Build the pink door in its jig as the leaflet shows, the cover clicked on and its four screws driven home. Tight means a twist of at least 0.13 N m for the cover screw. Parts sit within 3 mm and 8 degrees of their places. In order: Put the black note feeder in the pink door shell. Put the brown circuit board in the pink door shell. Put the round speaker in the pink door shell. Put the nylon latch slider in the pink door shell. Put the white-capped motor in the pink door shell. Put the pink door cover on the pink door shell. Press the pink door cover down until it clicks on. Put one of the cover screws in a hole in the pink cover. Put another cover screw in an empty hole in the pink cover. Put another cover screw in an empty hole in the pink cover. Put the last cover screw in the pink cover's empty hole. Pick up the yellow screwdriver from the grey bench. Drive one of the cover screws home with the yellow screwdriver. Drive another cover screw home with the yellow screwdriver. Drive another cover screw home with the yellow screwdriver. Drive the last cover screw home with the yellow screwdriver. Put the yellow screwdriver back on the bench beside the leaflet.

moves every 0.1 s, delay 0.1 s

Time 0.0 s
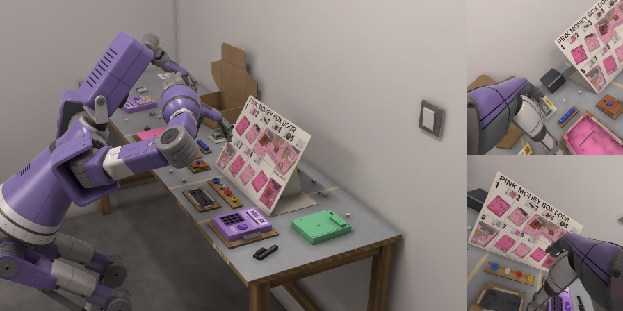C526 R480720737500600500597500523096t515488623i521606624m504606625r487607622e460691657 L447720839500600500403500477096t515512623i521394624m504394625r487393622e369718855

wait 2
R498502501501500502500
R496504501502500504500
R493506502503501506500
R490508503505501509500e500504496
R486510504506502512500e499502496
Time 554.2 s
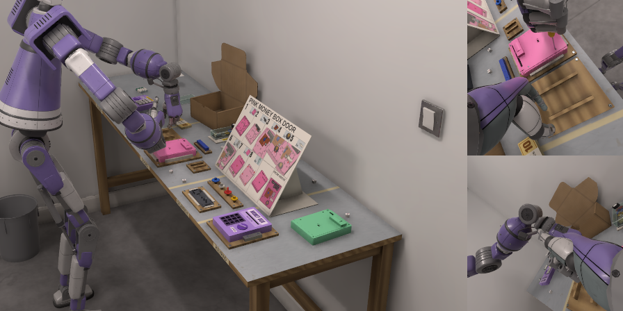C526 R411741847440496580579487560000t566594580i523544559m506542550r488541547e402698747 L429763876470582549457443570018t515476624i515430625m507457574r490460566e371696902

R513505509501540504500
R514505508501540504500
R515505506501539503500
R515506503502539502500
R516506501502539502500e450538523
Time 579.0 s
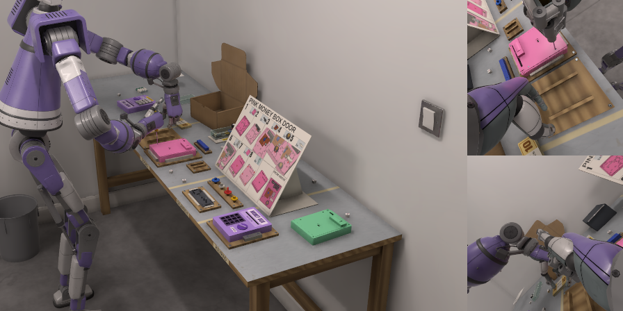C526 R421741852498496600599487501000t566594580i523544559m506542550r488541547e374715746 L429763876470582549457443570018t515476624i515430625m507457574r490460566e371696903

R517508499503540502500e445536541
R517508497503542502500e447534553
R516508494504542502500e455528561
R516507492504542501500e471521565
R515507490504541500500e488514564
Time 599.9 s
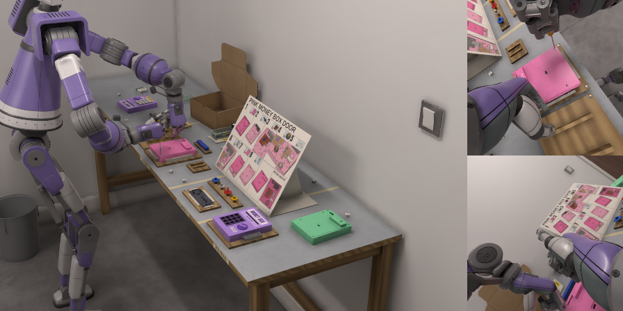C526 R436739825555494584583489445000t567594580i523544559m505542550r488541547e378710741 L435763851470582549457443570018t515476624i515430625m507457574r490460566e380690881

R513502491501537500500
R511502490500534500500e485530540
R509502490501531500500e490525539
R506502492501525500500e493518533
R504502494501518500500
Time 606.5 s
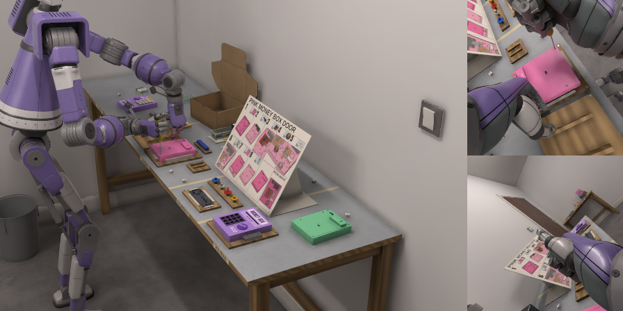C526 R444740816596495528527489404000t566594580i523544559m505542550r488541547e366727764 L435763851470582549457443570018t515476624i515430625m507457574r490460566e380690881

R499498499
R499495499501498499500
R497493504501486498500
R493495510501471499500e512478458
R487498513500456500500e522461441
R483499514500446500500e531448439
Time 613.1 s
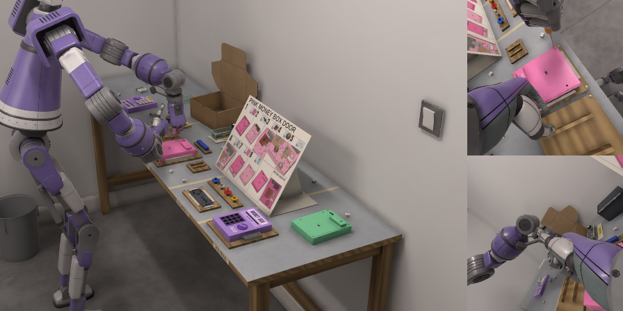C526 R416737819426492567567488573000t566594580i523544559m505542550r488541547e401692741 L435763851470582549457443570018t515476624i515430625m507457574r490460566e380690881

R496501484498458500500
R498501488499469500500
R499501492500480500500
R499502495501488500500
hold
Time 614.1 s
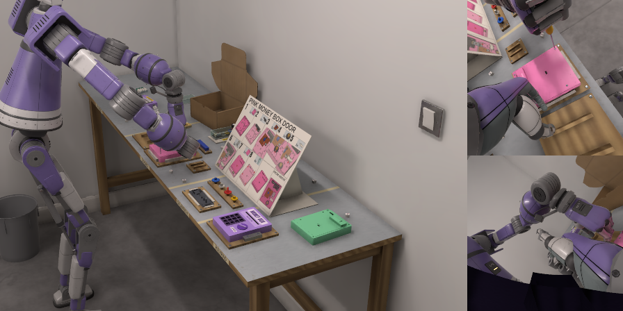C526 R413738810401493512513490599000t566594580i523544559m505542550r488541547e410697758 L435763851470582549457443570018t515476624i515430625m507457574r490460566e380690881

R499504499
R498505499500500499500
R499504500500503499500
R500503502500508500500
R500502505500514501500
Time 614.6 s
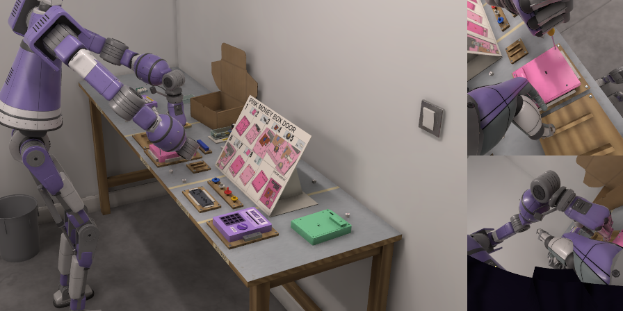C526 R413740810401495515516489598000t566594580i523544559m505542550r488541547e409697757 L435763851470582549457443570018t515476624i515430625m507457574r490460566e380690881

R501502508499520501500
R502502510499524502500
R503502510500528502500
R504502511500530502500
R505502511500531502500
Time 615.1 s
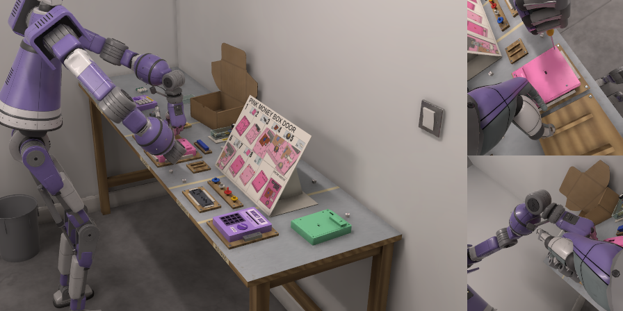C526 R414740816412495548548489587000t566594580i523544559m505542550r488541547e403694745 L435764851470582549457443570018t515476624i515430625m507457574r490460566e380690881

R507502510500532502500e481493478
R508503509500533502500e481495481
R509503509500532502500
R510503508501532501500
R512502506501532501500
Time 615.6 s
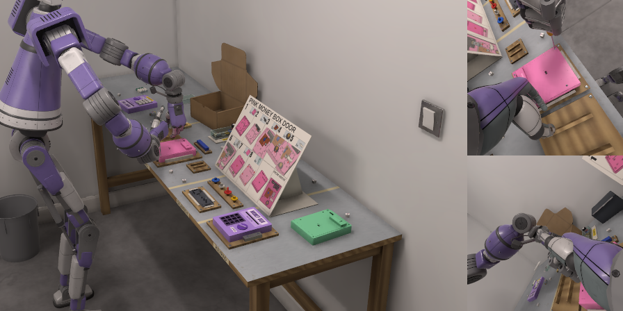C526 R420740823456495590589489544000t566594580i523544559m505542550r488541547e391692733 L435764851470582549457443570018t515476624i515430625m507457574r490460566e380690881

R513502505501534502500
R513503504501534502500
R514503503501535501500
R515503501501536501500e469530509
R515503499501536501500e468533516
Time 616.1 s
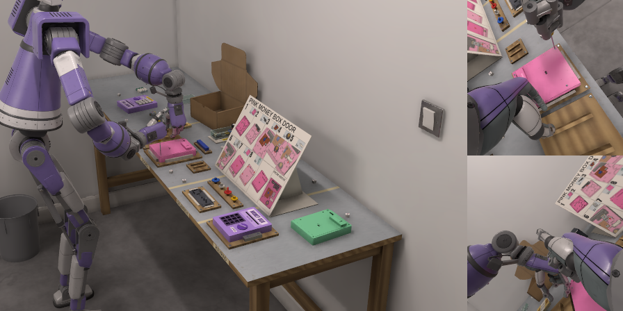C526 R429740826514495599598488485000t566594580i523544559m505542550r488541547e377702733 L435763851470582549457443570018t515476624i515430625m507457574r490460566e380690881

R515503497501537501500e466537523
R515502495502538501500
R513502493502537501500
R513502491502537500500
R512503491501535500500
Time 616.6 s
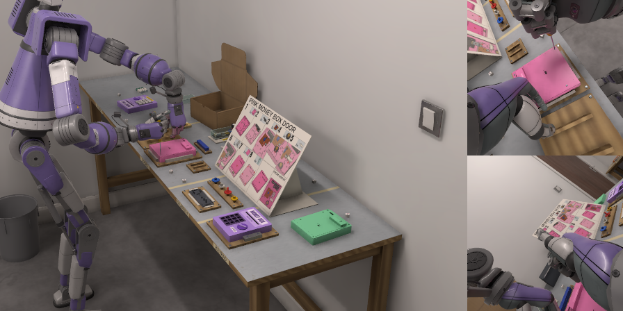C526 R439740823571495570570489429000t566594580i523544559m505542550r488541547e361720749 L435763851470582549457443570018t515476624i515430625m507457574r490460566e380690881

R510503490501533500500
R507503491502527500500e493518541
R504502493502520500500
R502500495501513500500
R501497496
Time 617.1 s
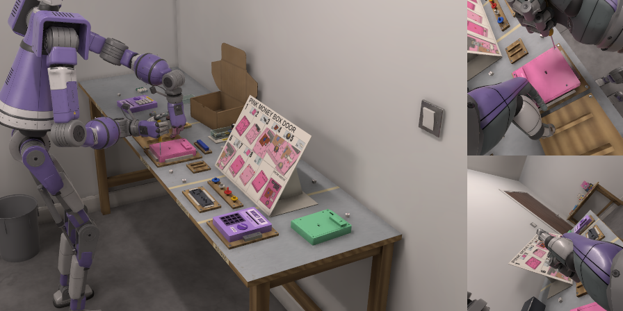C526 R444740817595495531530489405000t566594580i523544559m505542550r488541547e356729766 L435764851470582549457443570018t515476624i515430625m507457574r490460566e380690881

R498494500501493499500
R495494507501478499500
R490497511501462499500
R484499514501449499500e531455429
R480499513500442500500
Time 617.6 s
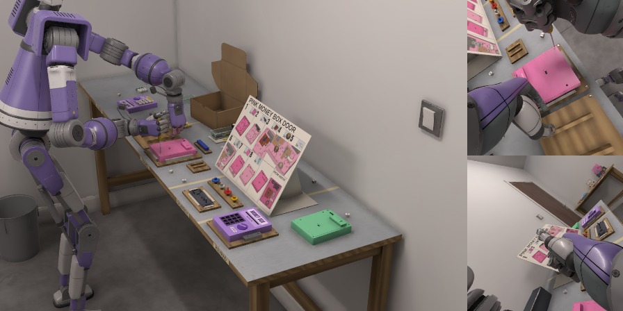C526 R442738820583494555555489417000t566594580i523544559m505542550r488541547e359723753 L435763851470582549457443570018t515476624i515430625m507457574r490460566e380690881

R477499510500439500500
R476500503500442500500
R477501497499443500500
R479501493499444500500
R481501489499444500500
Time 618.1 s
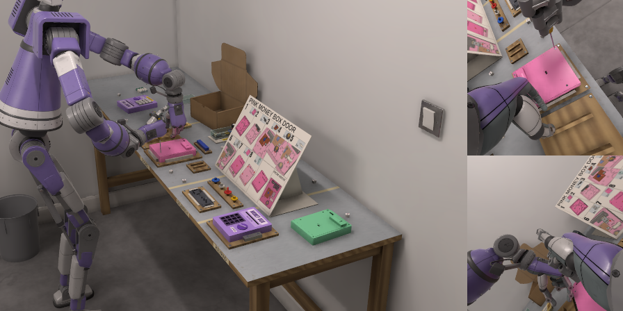C526 R425737825486493599598489514000t566594580i523544559m505542550r488541547e387693731 L435763851470582549457443570018t515476624i515430625m507457574r490460566e380690881

R482501485499443500500
R485502482498443500500
R489501481498445500500
R494500483498454500500
R497500487499465500500
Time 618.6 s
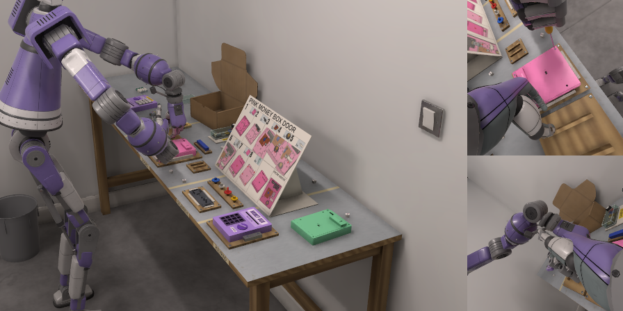C526 R414738815410494543544490589000t566594580i523544559m505542550r488541547e405695748 L435764851470582549457443570018t515476624i515430625m507457574r490460566e380690881

R498501490500475500500
R499502494501484500500
hold
hold
R500501500
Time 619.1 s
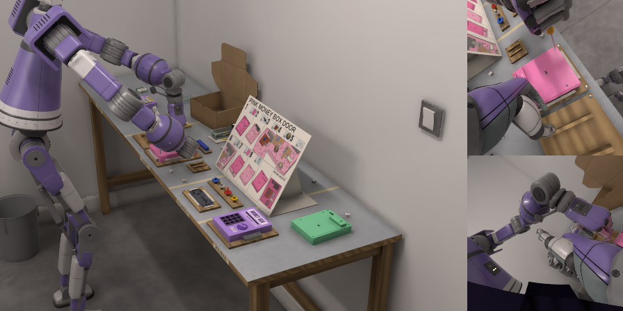C526 R413739810401493513514490599000t566594580i523544559m505542550r488541547e409698757 L435764851470582549457443570018t515476624i515430625m507457574r490460566e380690881

R500503500
R499505500
R498505499
R498503501500504500500
R499503503500510500500
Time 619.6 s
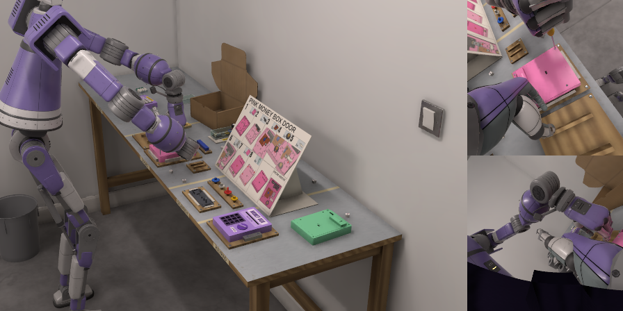C526 R413740810401494513514489598000t566594580i523544559m505542550r488541547e409698757 L435763851470582549457443570018t515476624i515430625m507457574r490460566e380690881

R500503506500517501500
R501502508500522502500e487493474
R502502510499526502500
R503503511500528502500
R504503511500530502500
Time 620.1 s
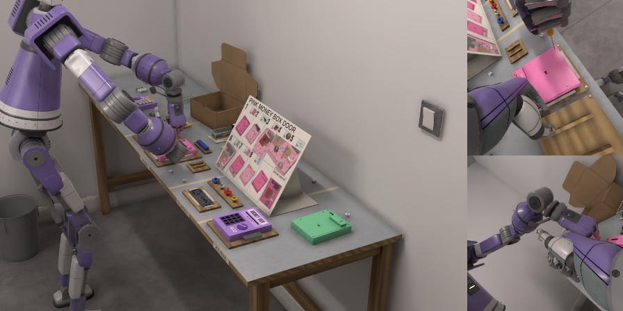C526 R414740816412495547547489587000t566594580i523544559m505542550r488541547e402695744 L435764851470582549457443570018t515476624i515430625m507457574r490460566e380690881

R505503511500531502500
R507503510500532502500
R508503509501532503500
R509503508501532503500
R510503508501533502500
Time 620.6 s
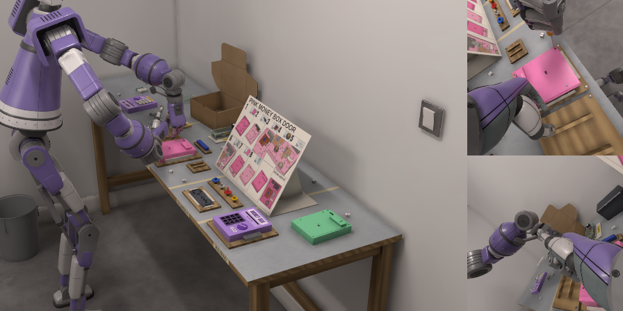C526 R419740823450494586586488549000t566594580i523544559m505542550r488541547e391693733 L435764851470582549457443570018t515476624i515430625m507457574r490460566e380690881

R512503506501533502500
R513503505501534502500
R514503503501534502500e470522502
R514503502501534501500
R514503500501535501500
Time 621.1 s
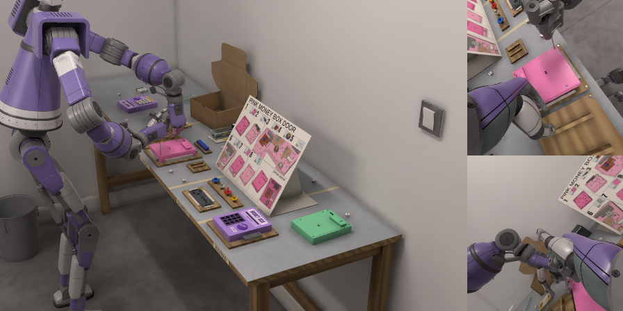C526 R427740826501494600599488498000t566594580i523544559m505542550r488541547e380699731 L435763851470582549457443570018t515476624i515430625m507457574r490460566e380690881

R515503498501537501500
R515503496502537501500
R514503495502537501500e463539539
R513503493502538501500e468537546
R513503491501537501500
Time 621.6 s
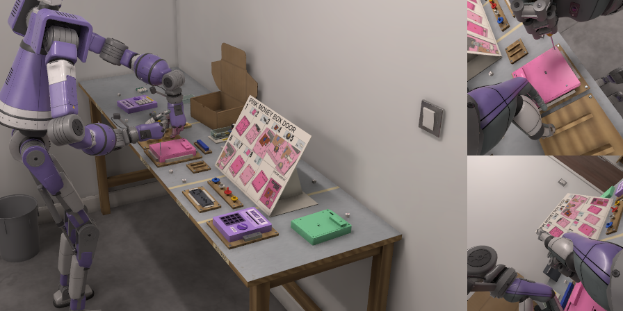C526 R437740824560494580579488440000t566594580i523544559m505542550r488541547e360716743 L435763851470582549457443570018t515476624i515430625m507457574r490460566e380690881

R511503490501534500500
R509503490502531500500
R506503492502525500500
R504502493502518500500
R501499495501510499500
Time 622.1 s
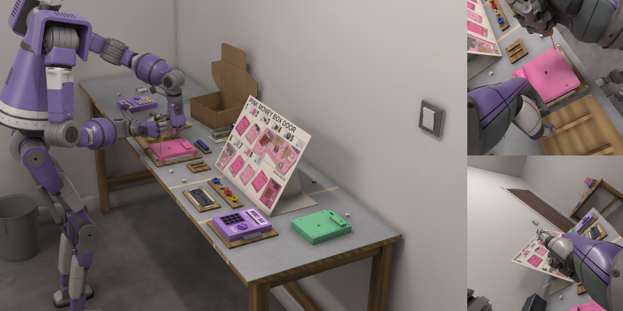C526 R444740818593495536535489407000t566594580i523544559m505542550r488541547e351729767 L435763851470582549457443570018t515476624i515430625m507457574r490460566e380690881

R499495498501502499500
R497493503501487499500
R493495509501471499500e509482450
R487498512501456499500e522466428
R482499514500445500500e539451422
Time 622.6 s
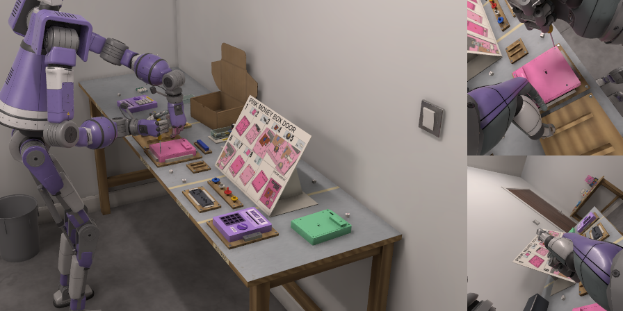C526 R442738820584493553553489416000t566594580i523544559m505542550r488541547e354723752 L435763851470582549457443570018t515476624i515430625m507457574r490460566e380690881

R478499512500440500500e554441431
R476501508500440500500e563439452
R477501501499441500500e564444473
R478500495499442500500e558455491
R479502490499442501500
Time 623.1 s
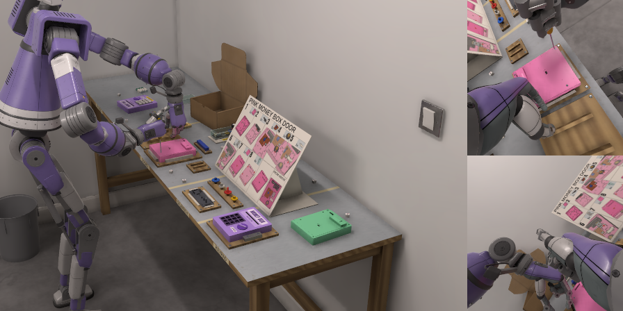C526 R427737826496493600599488503000t566594580i523544559m505542550r488541547e384695731 L435763851470582549457443570018t515476624i515430625m507457574r490460566e380690881

R480501486499442500500
R483501482498442500500
R486501480498441500500
R491501481498448500500
R496501485499459500500
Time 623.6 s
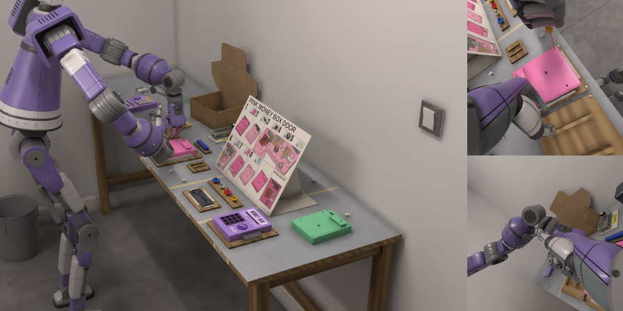C526 R414738816413493548549489587000t566594580i523544559m505542550r488541547e403695746 L435763851470582549457443570018t515476624i515430625m507457574r490460566e380690881

R498501489499472500500
R499502493500481500500
R500502496500490499500
hold
hold
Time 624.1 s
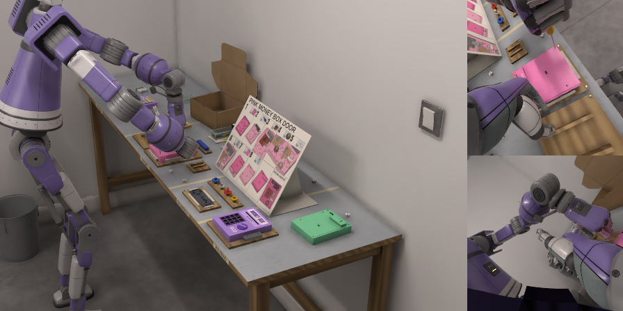C526 R413739810401494514514490598000t566594580i523544559m505542550r488541547e409698757 L435763851470582549457443570018t515476624i515430625m507457574r490460566e380690881

hold
R500501500
R499503500
R498505500
R498505499500501500500
R499503501500506500500
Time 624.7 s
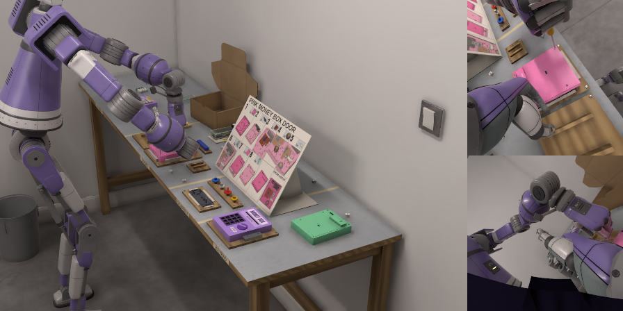C526 R413740810401494513513490599000t566594580i523544559m505542550r488541547e409699758 L435763851470582549457443570018t515476624i515430625m507457574r490460566e380690881

R499503505500513501500
R500503508500521501500
R501503510500527502500
R503503512500532502500
R505503513500536502500
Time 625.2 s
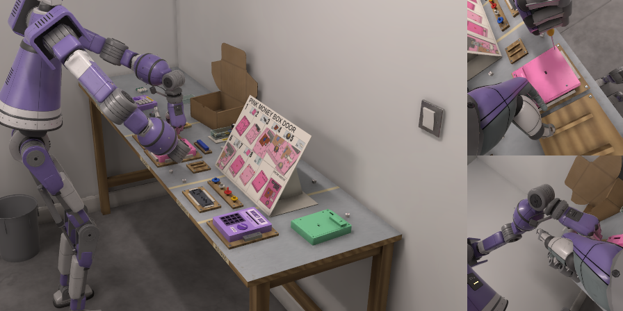C526 R413740815410495544544488589000t566594580i523544559m505542550r488541547e401696744 L435764851470582549457443570018t515476624i515430625m507457574r490460566e380690881

R507503513500538503500
R509503512500539503500
R511503511500539502500e474499481
R513503509501540502500e473505486
R514503507501539502500e469513491
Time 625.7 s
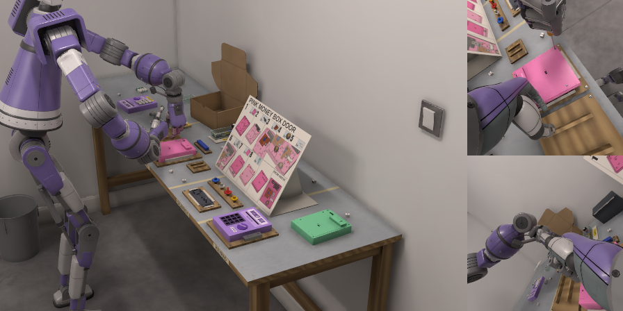C526 R419740823452495588587488547000t566594580i523544559m505542550r488541547e390693733 L435763851470582549457443570018t515476624i515430625m507457574r490460566e380690881

R515503506501539503500
R516503503501539502500
R516503501501540502500
R517503499501541502500
R517503497502542501500
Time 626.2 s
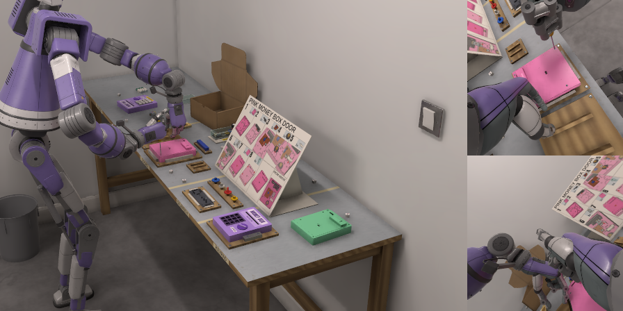C526 R431740826525495597596488475000t566594580i523544559m505542550r488541547e366709735 L435763851470582549457443570018t515476624i515430625m507457574r490460566e380690881

R516503494502543501500e450544548
R515503492502542501500e460539557
R514503490502541501500e470534563
R512503489501539501500
R509503489501534500500e492519555
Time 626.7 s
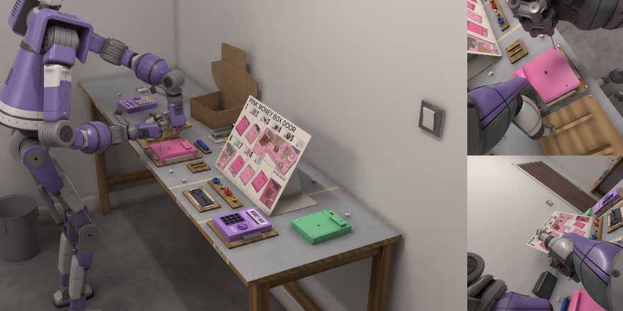C526 R441740821583494555554489417000t566594580i523544559m505542550r488541547e347727763 L435763851470582549457443570018t515476624i515430625m507457574r490460566e380690881

R506502491502525500500e506511537
R503499493502515500500e508505517
R501495496502504500500e502501503
R497493503501487499500e496494480
R493494509501471499500e501485454
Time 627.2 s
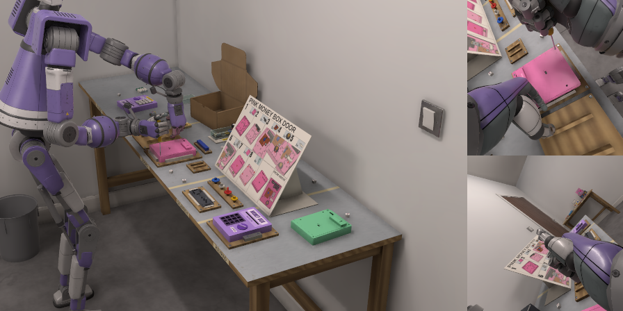C526 R444738817595494531531490405000t566594580i523544559m505542550r488541547e347729768 L435764851470582549457443570018t515476624i515430625m507457574r490460566e380690881

R487498512500457499500e517471429
R482499514500445500500e538455417
R478500512500441500500e557442425
R476501508500439500500e572436443
R476500502500439500500
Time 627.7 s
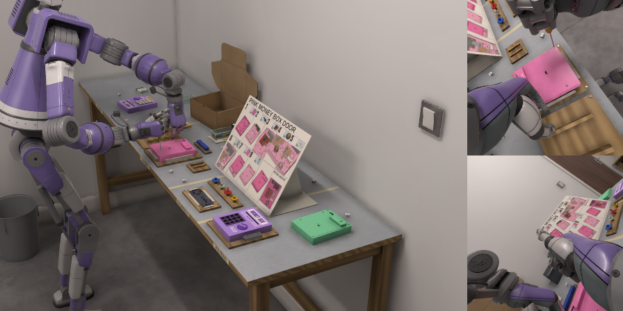C526 R435737825547493588587489452000t566594580i523544559m505542550r488541547e361713738 L435763851470582549457443570018t515476624i515430625m507457574r490460566e380690881

R477501495499442500500
R479500489499443500500
R481501486498442500500
R483502482498441500500
R486502479498441500500
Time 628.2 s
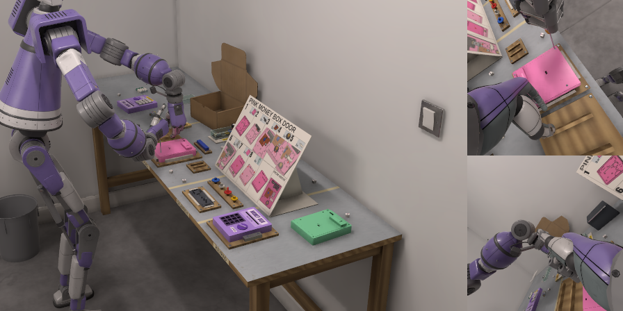C526 R418737821439493579579488560000t566594580i523544559m505542550r488541547e395693737 L435763851470582549457443570018t515476624i515430625m507457574r490460566e380690881

R491501480498449500500
R496500484499459500500e531508545
R498501489499471500500
R500502493500481500500
R500502496500489500500
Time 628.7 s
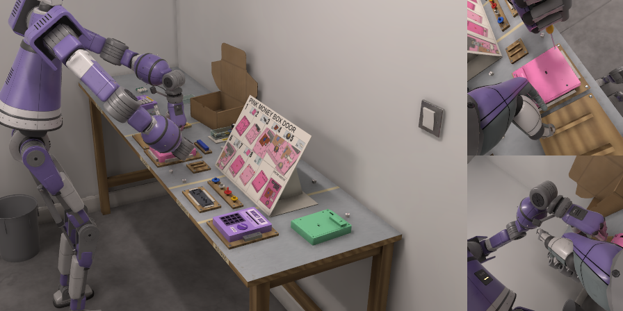C526 R413738811402494519519490598000t566594580i523544559m505542550r488541547e409698756 L435763851470582549457443570018t515476624i515430625m507457574r490460566e380690881

hold
R500500500
hold
hold
R500501500
R500502500
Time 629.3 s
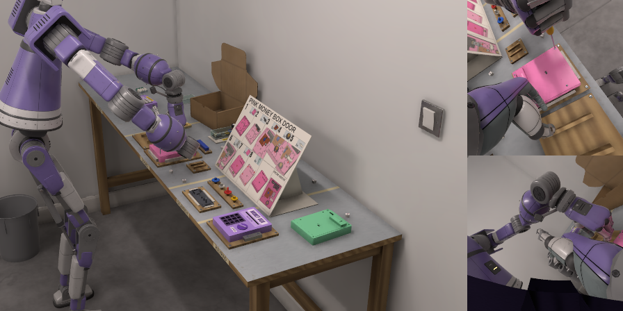C526 R413739810401494512513490599000t566594580i523544559m505542550r488541547e409698758 L435763851470582549457443570018t515476624i515430625m507457574r490460566e380690881

R499504500
R497506499
R498504501500506500500
R499503504500513500500
R500503507500520501500
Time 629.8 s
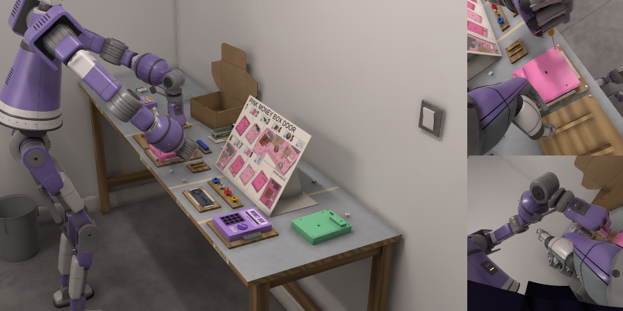C526 R412740811402495521521489597000t566594580i523544559m505542550r488541547e408698755 L435764851470582549457443570018t515476624i515430625m507457574r490460566e380690881

R501503509500525502500
R503503511500530502500
R504503513500535502500
R506503513500538503500
R508503513500539503500
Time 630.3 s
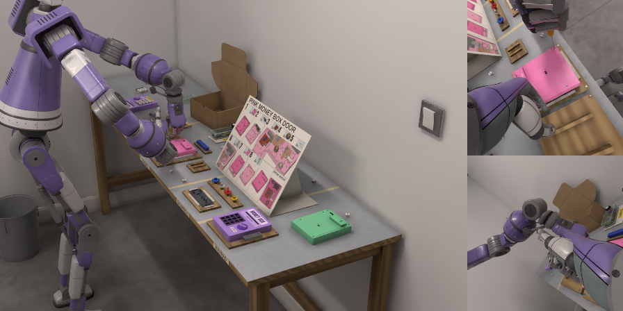C526 R415740819428495569569488571000t566594580i523544559m505542550r488541547e396694738 L435764851470582549457443570018t515476624i515430625m507457574r490460566e380690881

R511503511500539502500
R513503510501540502500
R514503508501540502500
R515504507501540502500
R516504504501540502500e460527503
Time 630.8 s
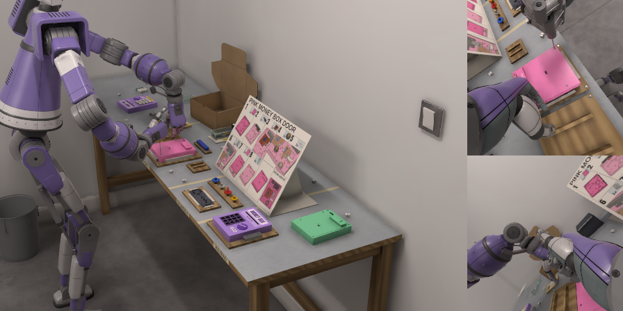C526 R425740826488494599599488511000t566594580i523544559m505542550r488541547e381698731 L435763851470582549457443570018t515476624i515430625m507457574r490460566e380690881

R516504502501540502500
R516504499502540502500
R517504497502541502500
R516504494501541501500
R515504493502542501500
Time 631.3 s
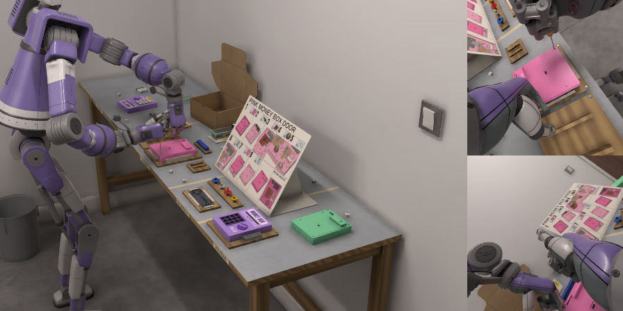C526 R436740825550494586585488449000t566594580i523544559m505542550r488541547e361712738 L435764851470582549457443570018t515476624i515430625m507457574r490460566e380690880

R514504491502541501500e469535561
R513504489502540500500
R510504489502534500500
R506504491502527500500e504512540
R504503494502517499500e510507522
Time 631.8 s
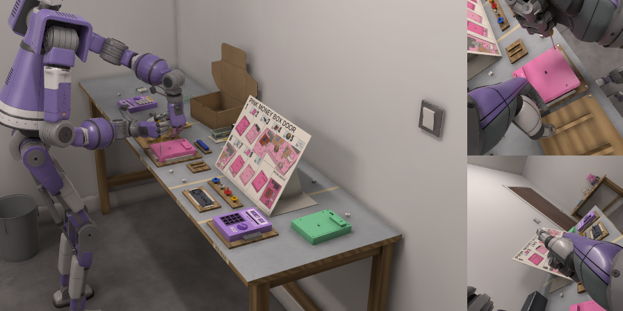C526 R444740817594495533532489406000t567594580i523544559m505542550r488541547e347730771 L435763851470582549457443570018t515476624i515430625m507457574r490460566e380690881

R502503497502507499500e507503509
hold
hold
R499499499
R498495499501498499500
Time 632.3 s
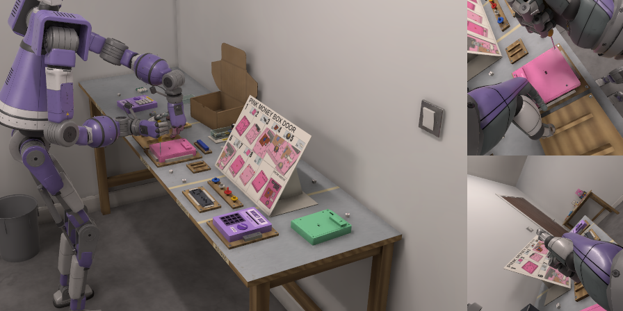C526 R444740816596495528527489404000t566594580i523544559m505542550r488541547e348730772 L435764851470582549457443570018t515476624i515430625m507457574r490460566e380690881

R496493503501486498500
R493494509501471499500
R487497513501456499500
R482499514500445499500e540453418
R478500512500440500500e559440425
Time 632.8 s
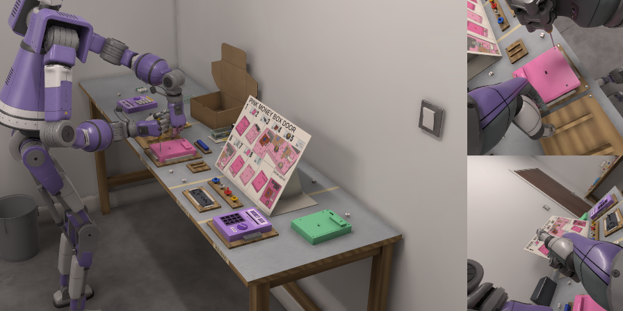C526 R438737823564493577576489436000t566594580i523544559m505542550r488541547e356718745 L435763851470582549457443570018t515476624i515430625m507457574r490460566e380690881

R477500507500440500500e568437447
R477501501499441500500e569442470
R477502496499442500500e563453489
R478501490499442500500
R480500485499441500500
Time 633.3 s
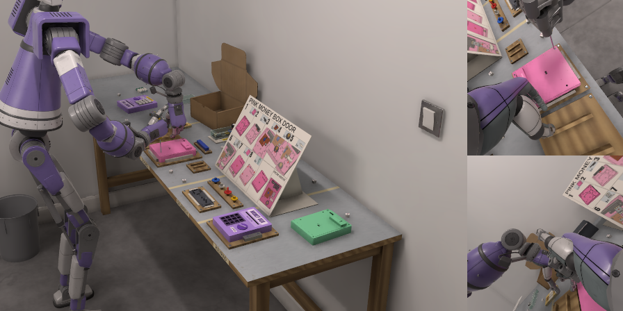C526 R422737825466492594594488533000t566594580i523544559m505542550r488541547e388693732 L435764851470582549457443570018t515476624i515430625m507457574r490460566e380690881

R483501482498441500500
R486502480498441500500
R491501481498449500500
R496500484498459500500
R498501489499471500500
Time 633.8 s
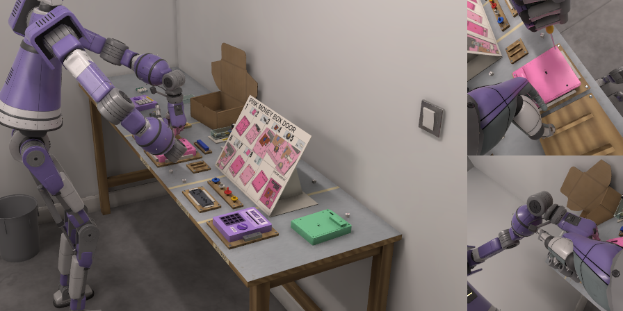C526 R414738814407494536536490593000t566594580i523544559m505542550r488541547e403696746 L435763851470582549457443570018t515476624i515430625m507457574r490460566e380690881

R499503493500481500500
R500502496500490500500
R500501499500496500500
hold
R500500500
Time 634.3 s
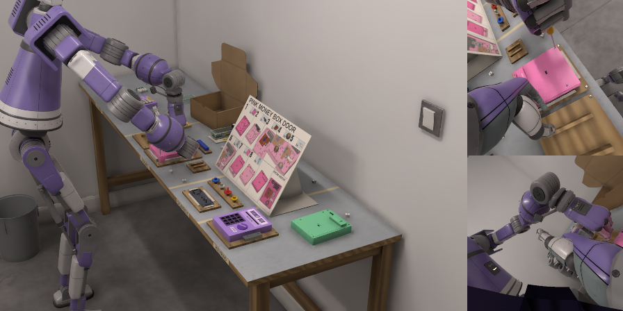C526 R413739810401493513514490599000t566594580i523544559m505542550r488541547e409699757 L435763851470582549457443570018t515476624i515430625m507457574r490460566e380690881

hold
R500501500
R500503500
R498505500
R497505499501500500500
R498504500501505500500
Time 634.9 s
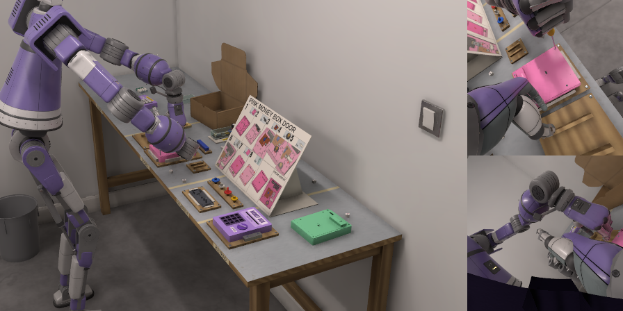C526 R413740810401494513513489599000t566594580i523544559m505542550r488541547e409699758 L435763851470582549457443570018t515476624i515430625m507457574r490460566e380690881

R499504504500512500500
R500503508499520501500
R501503510500526502500
R503503511500531502500
R504503513500535503500
